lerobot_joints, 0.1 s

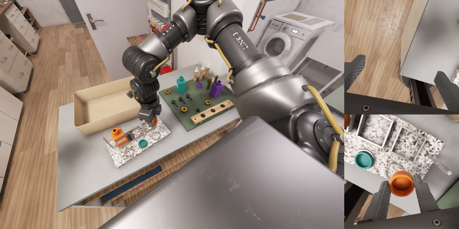R joints 110 20 -117 123 -63 5 -31, 431 -149 126, 1 0 -100, 66 -75 0, 37. L joints 132 39 -131 100 -72 28 144, 523 357 268, 0 0 -100, 0 -100 0, 110. Torso joints 797. Base. Head -34 53. Camera 112 -42 604, 50 -34 -80, -56 -83 0
{"right_j1.pos": 109.8, "right_j2.pos": 19.8, "right_j3.pos": -116.9, "right_j4.pos": 122.9, "right_j5.pos": -63.5, "right_j6.pos": 4.8, "right_j7.pos": -31.3, "right_grip.pos": 34, "left_j1.pos": 131.6, "left_j2.pos": 38.9, "left_j3.pos": -131.0, "left_j4.pos": 100.5, "left_j5.pos": -72.4, "left_j6.pos": 28.4, "left_j7.pos": 144.4, "left_grip.pos": 100, "t1.pos": 796.7, "forward.pos": 0.0, "left.pos": 0.0, "turn_left.pos": 0.0, "pan.pos": -34.1, "tilt.pos": 52.8}

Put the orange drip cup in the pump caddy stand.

{"right_j1.pos": 106.4, "right_j2.pos": 10.9, "right_j3.pos": -114.7, "right_j4.pos": 119.6, "right_j5.pos": -63.7, "right_j6.pos": 3.4, "right_j7.pos": -22.1, "right_grip.pos": 28, "left_j1.pos": 131.6, "left_j2.pos": 39.0, "left_j3.pos": -131.0, "left_j4.pos": 100.5, "left_j5.pos": -72.4, "left_j6.pos": 28.4, "left_j7.pos": 144.4, "left_grip.pos": 100, "t1.pos": 796.7, "forward.pos": 0.0, "left.pos": 0.0, "turn_left.pos": 0.0, "pan.pos": -34.1, "tilt.pos": 52.8}
